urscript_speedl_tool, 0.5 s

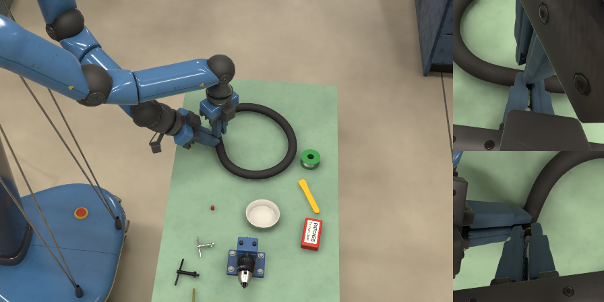R 13 1529 1309, 0 100 0, 76 0 65, 9. L -4 1566 1306, 76 64 14, 19 0 -98, 8. Base. Camera 1599, 2 78 63, 100 -2 0

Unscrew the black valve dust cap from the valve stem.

speedl(in_tool([-0.001, -0.002, 0.000, 0.01, 0.00, -2.09]), a=5) # right
rq_move(235) # right
speedl(in_tool([0.000, 0.000, 0.000, 0.00, 0.00, 0.00]), a=5) # left
rq_move(255) # left
set_base([0.000, 0.000, 0.000])
